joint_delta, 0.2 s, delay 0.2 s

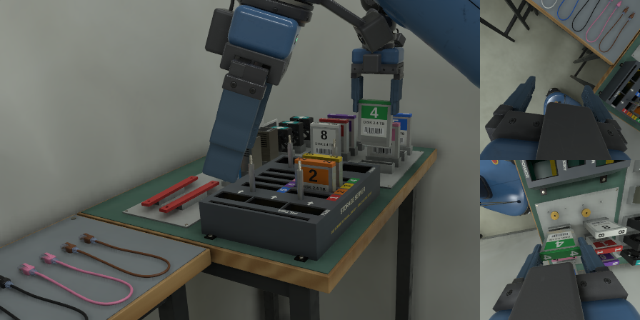R joints 8 12 101 0 -111 -98, 500 -274 146, 2 0 -100, 100 1 2, 70. L joints 24 0 131 0 -111 0, 424 369 237, 31 14 -94, 41 -91 0, 94. Torso joints 830. Base. Camera 181 714 352, 54 -79 -29, -83 -55 -7

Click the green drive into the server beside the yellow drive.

R411448672502487591490 L500500499500500500500 B500500500
